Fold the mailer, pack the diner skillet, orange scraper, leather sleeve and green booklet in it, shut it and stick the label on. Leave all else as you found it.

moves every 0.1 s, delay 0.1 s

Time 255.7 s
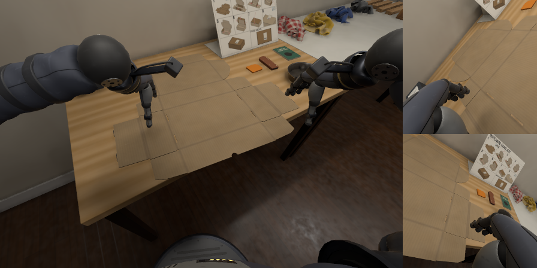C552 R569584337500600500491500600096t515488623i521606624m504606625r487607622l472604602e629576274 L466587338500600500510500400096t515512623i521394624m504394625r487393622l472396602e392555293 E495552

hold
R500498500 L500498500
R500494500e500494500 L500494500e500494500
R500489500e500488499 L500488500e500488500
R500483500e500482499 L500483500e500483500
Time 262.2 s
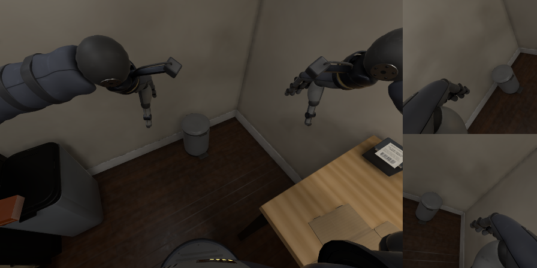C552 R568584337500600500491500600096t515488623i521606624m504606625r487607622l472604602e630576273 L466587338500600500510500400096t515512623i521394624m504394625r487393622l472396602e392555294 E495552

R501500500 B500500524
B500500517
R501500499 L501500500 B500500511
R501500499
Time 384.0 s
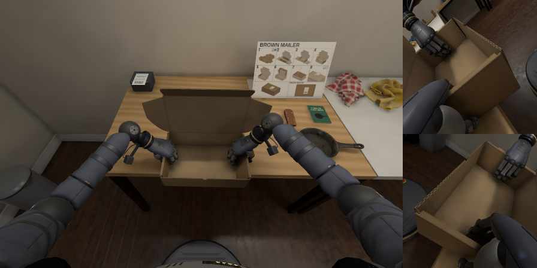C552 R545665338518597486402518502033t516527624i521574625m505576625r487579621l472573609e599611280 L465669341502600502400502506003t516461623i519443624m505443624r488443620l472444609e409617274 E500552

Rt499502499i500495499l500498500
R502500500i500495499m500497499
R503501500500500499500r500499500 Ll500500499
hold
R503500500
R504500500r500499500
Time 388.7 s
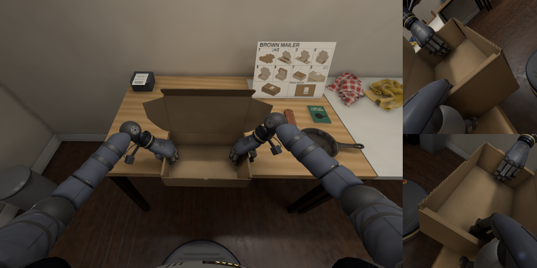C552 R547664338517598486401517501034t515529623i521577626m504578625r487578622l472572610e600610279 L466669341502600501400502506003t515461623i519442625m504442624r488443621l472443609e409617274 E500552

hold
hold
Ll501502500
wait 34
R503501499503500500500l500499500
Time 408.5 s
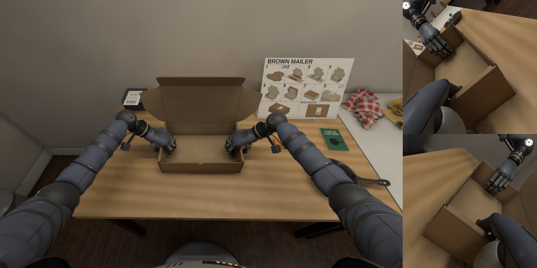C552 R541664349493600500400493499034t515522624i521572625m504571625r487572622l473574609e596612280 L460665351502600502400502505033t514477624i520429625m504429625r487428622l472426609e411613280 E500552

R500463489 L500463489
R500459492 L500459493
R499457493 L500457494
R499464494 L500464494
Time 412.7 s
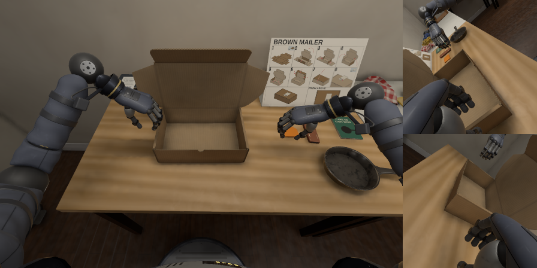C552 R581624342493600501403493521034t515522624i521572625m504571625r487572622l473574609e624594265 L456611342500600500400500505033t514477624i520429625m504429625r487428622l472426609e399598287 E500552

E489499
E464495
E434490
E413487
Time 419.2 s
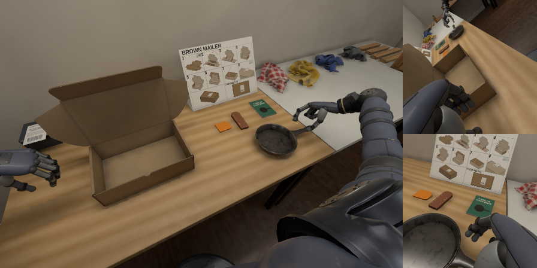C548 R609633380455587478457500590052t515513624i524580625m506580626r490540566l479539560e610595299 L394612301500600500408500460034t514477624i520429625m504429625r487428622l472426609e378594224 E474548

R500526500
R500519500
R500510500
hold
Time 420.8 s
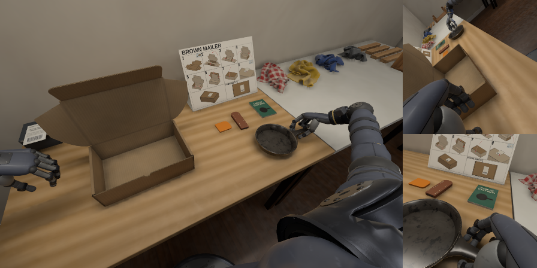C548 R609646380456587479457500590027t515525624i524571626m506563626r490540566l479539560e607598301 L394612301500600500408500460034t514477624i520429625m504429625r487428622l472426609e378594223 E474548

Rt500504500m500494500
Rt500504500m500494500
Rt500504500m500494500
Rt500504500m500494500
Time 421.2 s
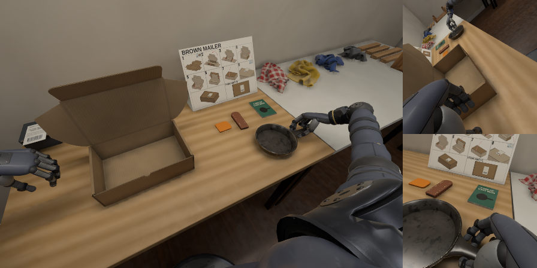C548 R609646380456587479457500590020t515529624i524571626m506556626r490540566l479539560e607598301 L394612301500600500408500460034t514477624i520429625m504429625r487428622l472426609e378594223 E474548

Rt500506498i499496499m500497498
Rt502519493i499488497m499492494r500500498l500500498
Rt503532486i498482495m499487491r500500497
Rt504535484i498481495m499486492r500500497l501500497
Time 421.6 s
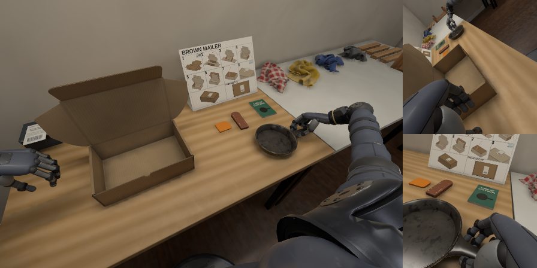C548 R609646380456587478457500590013t515532624i523569625m506551623r490540565l479539558e607598301 L394612301500600500408500460034t514477624i520429625m504429625r487428622l472426609e378594223 E474548

Rt504535484i498482495r500500497l501501498
Rt503528488i499488497m498493497r500500497l500501498
Ri499487496m501497499l500500498
Rt503531486i499485495m501496498r500500497l500500498
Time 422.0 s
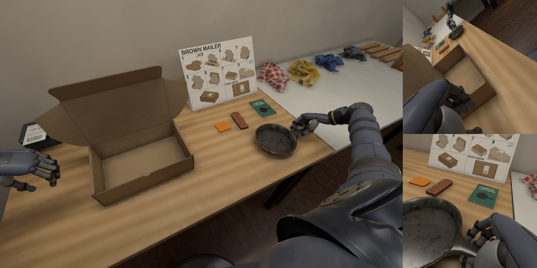C548 R609646380456587478456500590009t516533624i522567625m505547622r490540561l479541555e607598301 L394612301500600500408500460034t514477624i520429625m504429625r487428622l472426609e377594223 E474548

Rt503534483i499483494m500494496l500500498
R499498500r499500497l499500498
Rr499501497l499500498
Rt501533484i499483494m500495497
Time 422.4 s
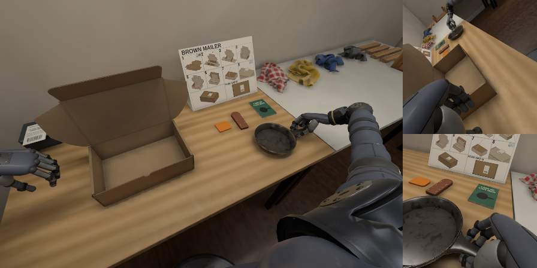C548 R609647380456587478456500590007t517535623i522566625m505546621r490540558l479541553e607598301 L394612301500600500408500460034t514477624i520429625m504429625r487428622l472426609e377594223 E474548

Rt500529486i499484494m501498499l500501498
Rt498522491i500488496m501502501r500501499
Rm501502502
Rr500502499
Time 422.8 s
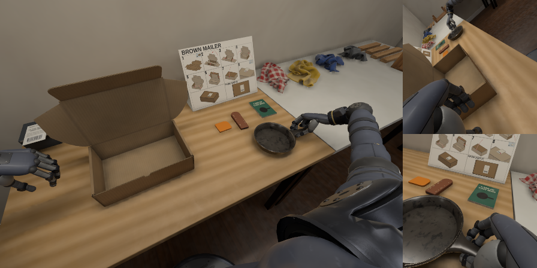C548 R609647380456587478456501590007t517535623i522566625m506547622r490541556l479543551e607598301 L394612301500600500408500460034t514477624i520429625m504429625r487428622l472426609e377594223 E474548

Rm500499500
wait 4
R500496499t498522491
R500489499
R500480500
R500468500t499526489i500486496m500497499
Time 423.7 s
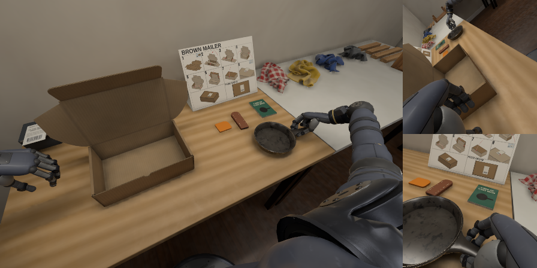C548 R609645380457588478457501590008t515534623i522566625m506548623r490543556l479543550e607598300 L394612301500600500408500460034t514477624i520429625m504429625r487428622l472426609e377594223 E474548

R500456499500500503500t500530486i500485495m500496498
R500452498t501533484i500483494m500494497
R499456498499500503500m499495497
R500473499
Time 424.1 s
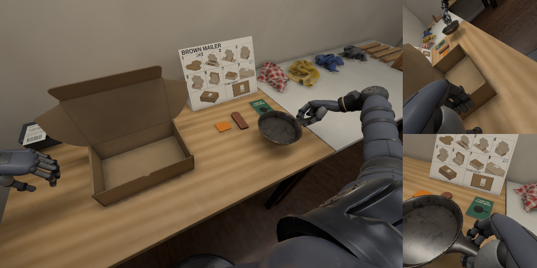C548 R609626380457588479457500590007t515534623i523566624m506547623r490543556l479543550e612593298 L394612301500600500408500460034t514477624i520429625m504429625r487428622l472426609e377594223 E474548

R500489499
Rm500498499
hold
hold
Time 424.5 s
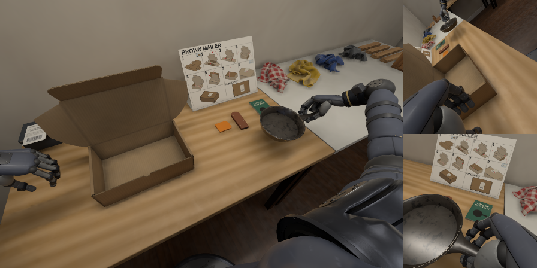C548 R609624380457587479457501590007t514534623i523566624m505546622r490543556l479543550e612593298 L394612301500600500408500460034t514477624i520429625m504429625r487428622l472426609e377594223 E474548

hold
R499496499499500503500
R499495498e501497499
R499495498500500503500e501498498
Rt501533483m500499499e501498499
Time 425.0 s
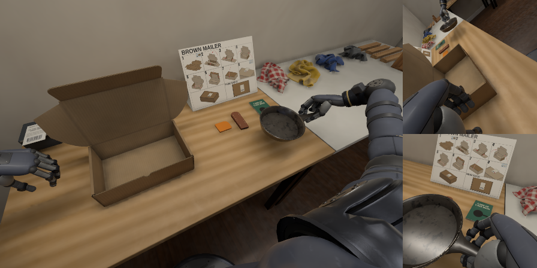C548 R609623380456587478457501590007t514534623i523566624m505546622r490543556l479543550e612592298 L394612301500600500408500460034t514477624i520429625m504429625r487428622l472426609e377594223 E474548

hold
hold
R495479498499500503500
R487463496
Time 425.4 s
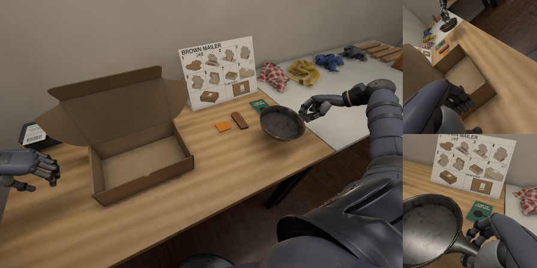C548 R608623380456587478457500590007t514535623i523566625m505547622r490543556l479543550e613592297 L394612301500600500408500460034t514477624i520429625m504429625r487428622l472426609e377594223 E474548

R470464491499499502500m500499500
R455477486498498502500
R449483486498498502500
R448483487499498503500
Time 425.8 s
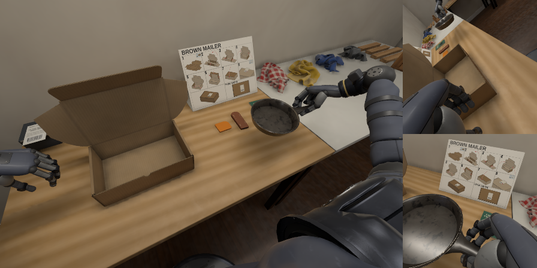C548 R594610376457587477455502589007t514535623i523566625m505547623r490543556l479543550e613594294 L394612301500600500408500460034t514477624i520429625m504429625r487428622l472426609e378594223 E474548

R448483486499498503500
R448483485498498503500
R448484486498498502500
R448484487
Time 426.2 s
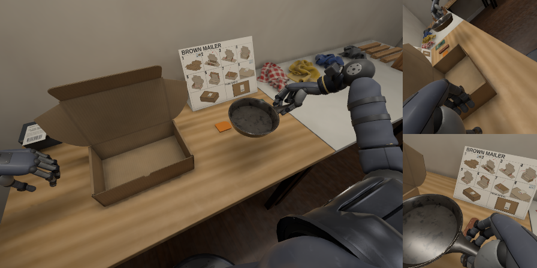C548 R571604370458587474453503588007t514535623i523566625m505547623r490543556l479543550e611599292 L394612301500600500408500460034t514477624i520429625m504429625r487428622l472426609e377594223 E474548

R448483487499498503500
R448483486498498503500i499482494m500499500
R449485486498498503500
R449488487
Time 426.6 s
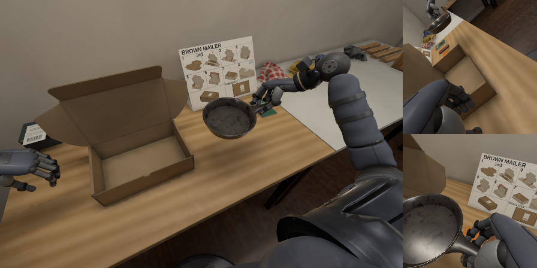C548 R549598363460587472450505586007t514535623i523566625m505547623r490543556l479543550e609599295 L394612301500600500408500460034t514477624i520429625m504429625r487428622l472426609e378594223 E474548

R448492488499499503500
R448497487499498502500
R448503487499498502500
R448508487498498503500
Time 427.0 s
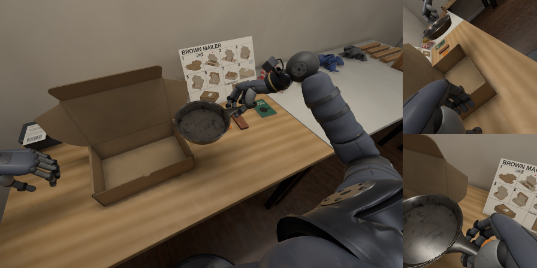C548 R526597357462587470448507585007t514535623i523566625m505547624r490543556l479543550e606598303 L394612301500600500408500460034t514477624i520429625m504429625r487428622l472426609e378594223 E474548

R447510487
R447511487499499503500
R448511487499498502500e463517515
R448511487499498502500e460518513
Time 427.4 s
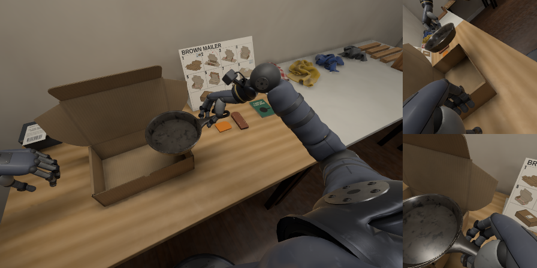C548 R504603352463587467445508583007t514535623i523566625m505547624r490543556l479543550e595602310 L394612301500600500408500460034t514477624i520429625m504429625r487428622l472426609e378594223 E474548

R448511487499498503500m501500500e458516510
R448511487499498503500
R448511486
R449511487498499502500
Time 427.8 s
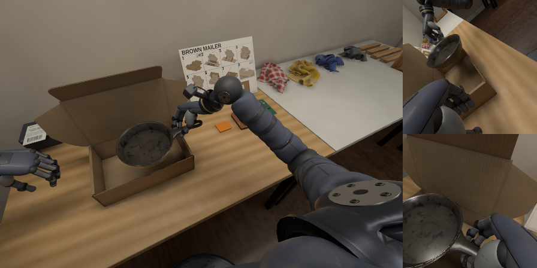C548 R481609346465587465443509582007t514535623i523566625m506548624r490543556l479543550e577609315 L394612301500600500408500460034t514477624i520429625m504429625r487428622l472426609e378594223 E474548

R453510490498498502500
R459510496
R470511508
R482510517
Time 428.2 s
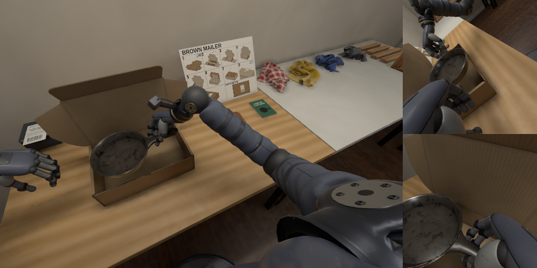C548 R461615343467587463441511580007t514535623i523566625m507548624r490543556l479543550e560612318 L394612301500600500408500460034t514477624i520429625m504429625r487428622l472426609e378594223 E474548

R493505514
R499502505
R501509500
R501521499
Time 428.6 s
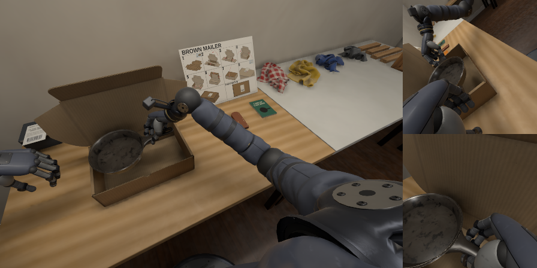C548 R458619347466587464441511580007t514535623i523566625m507548624r490543556l479543550e555612318 L394612301500600500408500460034t514477624i520429625m504429625r487428622l472426609e378594223 E474548

R501527500
R501527501
R501527500
R501527499
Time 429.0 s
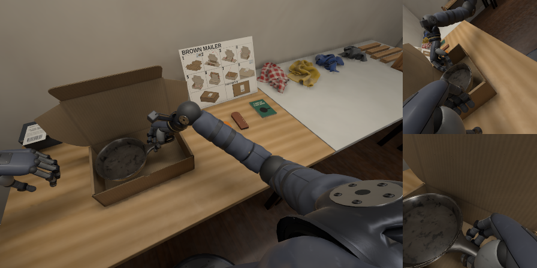C548 R458632347466587464441511580007t514535623i523566625m507548624r490543556l479543550e557616314 L394612301500600500408500460034t514477624i520429625m504429625r487428622l472426609e378594223 E474548

R501522499
R501518499
R500514499
R500514499499500501500t501525489i499486495
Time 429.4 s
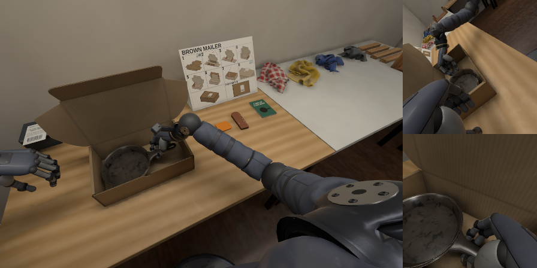C548 R458643347466587464441511580007t514535623i523566625m507548624r490543556l479543550e558619310 L394612301500600500408500460034t514477624i520429625m504429625r487428622l472426609e378594223 E474548

R500507499t500509497i500495499
Rt500499500i500501500m500501500
R501498500500500501500t499498500i500502500m500503500
Rt499497500i500503500m500504500
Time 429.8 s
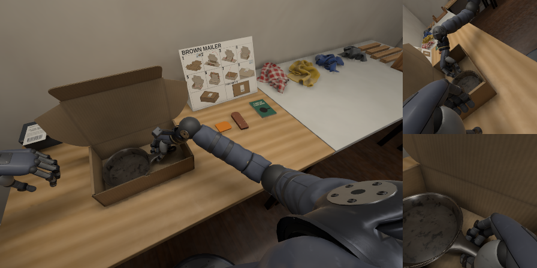C548 R458646347466587463441511580010t515533624i523567625m507549624r490543556l479543551e558620309 L394612301500600500408500460034t514477624i520429625m504429625r487428622l472426609e378594223 E474548

R501499499t500497500i500504500m500504500
Rt500488500i501513500m501519500r500498503l501498502
Rt501482501i501522500m501533500r500498506l500499503
Rt501486501m499527500r500499504l501498506
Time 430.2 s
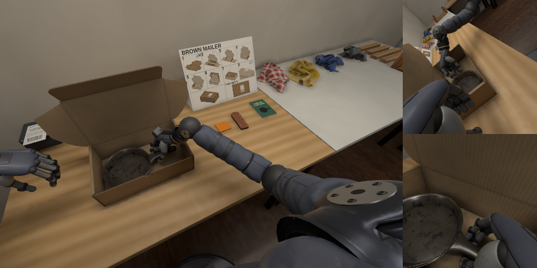C548 R458645347466587464441510580030t514525624i523577625m507562624r490542557l479541552e558620309 L394612301500600500408500460034t514477624i520429625m504429625r487428622l472426609e378594223 E474548

Ri500505500m499511500r500500502l500499503
Rt500498500i500495500m499499501r500500502l501498503
Ri500491500l500498504
Ri500492500r500500502
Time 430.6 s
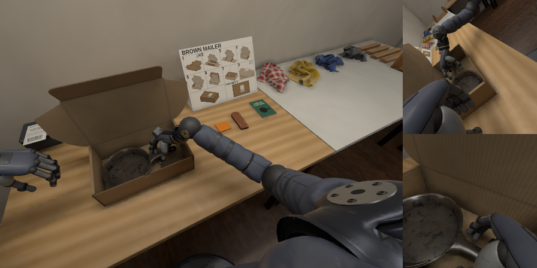C548 R458645347466587464441511580054t515514624i524586625m506580625r490541562l479539556e558620309 L394612301500600500408500460034t514477624i520429625m504429625r487428622l472426609e378594223 E474548

Rr500500502l500500504
Rr500500502
Rr500500502l500501503
hold
Rr500499501
hold
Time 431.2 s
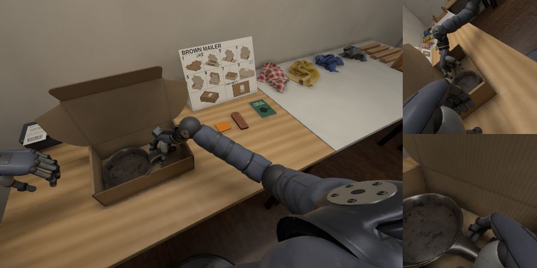C548 R458645347466587464441510580050t515514624i524580625m506579626r490541565l479539561e558620309 L394612301500600500408500460034t514477624i520429625m504429625r487428622l472426609e378594223 E474548

Rl499500500
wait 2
R500486500
R500469500
R500454501l500500499
R501447500t500496500i500504500m500504500
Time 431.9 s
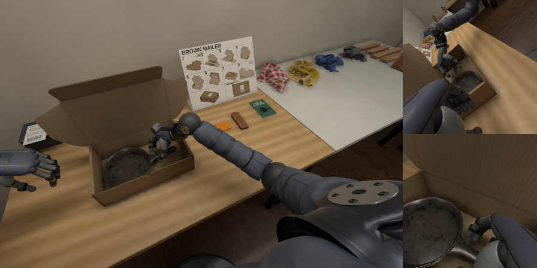C548 R458639347466587464441511580050t515514624i524580625m506579626r490540566l478539561e558619311 L394612301500600500408500460034t514477624i520429625m504429625r487428622l472426609e378594223 E474548

R507449502501500499500t500488500i500512500m500512500l501500499
R517458504502500498500i500511500
R532474508503501496500
R545488511505502494500
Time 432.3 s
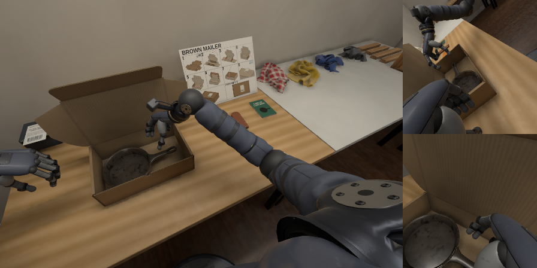C548 R462618348467588465442510581069t515505625i524590625m506589626r490540566l479539560e558612318 L394612301500600500408500460034t514477624i520429625m504429625r487428622l472426609e378594223 E474548

R553497512506503493500
R556500514507503493500
R554501517507503493500
R551501521507503493500
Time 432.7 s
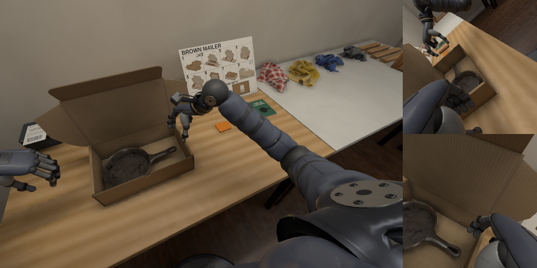C548 R487615355475594477447507585074t515502624i524591625m506591626r490540566l479539560e579607317 L394612301500600500408500460034t514477624i520429625m504429625r487428622l472426609e378594223 E474548

R546501528506502492500
R543502534506502492500
R539501541507503492500
R536501544507503492500
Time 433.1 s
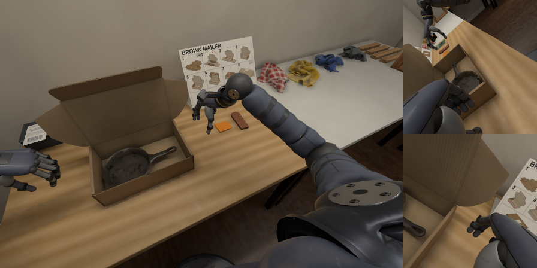C548 R507616369485598487451504587074t515502624i524591625m506591626r490540566l479539560e590600316 L394612301500600500408500460034t514477624i520429625m504429625r487428622l472426609e378594223 E474548

R535501546507503492500
R534503545507503492500
R528508538506503493500
R522517529504502495500
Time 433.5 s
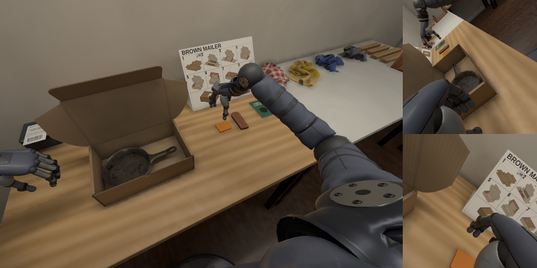C548 R521617387495600496455502589074t515502624i524591625m506591626r490540566l479539560e591596318 L394612301500600500408500460034t514477624i520429625m504429625r487428622l472426609e378594223 E474548

R512528516503501497500
R504534506
R500524500
hold
